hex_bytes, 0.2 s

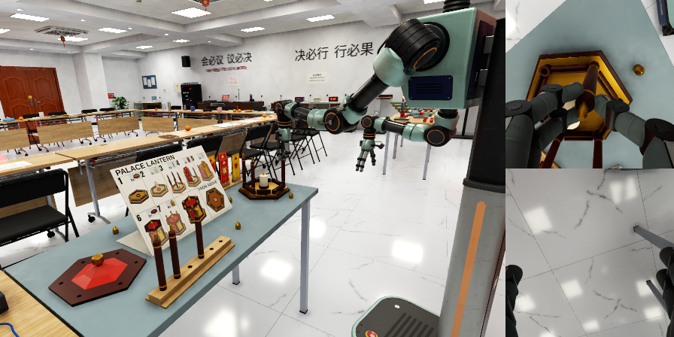R 592 421 1442, 0 100 0, -76 0 -65, 126, tips 0 -75 146, 12 74 147, -12 74 147. L 135 326 1299, -2 100 9, 34 9 -94, 5, tips 0 11 144, 12 -14 145, -12 -9 145. Base. Camera 1249, -1 28 96, 100 3 0

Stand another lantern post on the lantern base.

8008008008008008000008008008008008008008008008008067FA7F5800800800EB68009308928006D9875800727852800800800
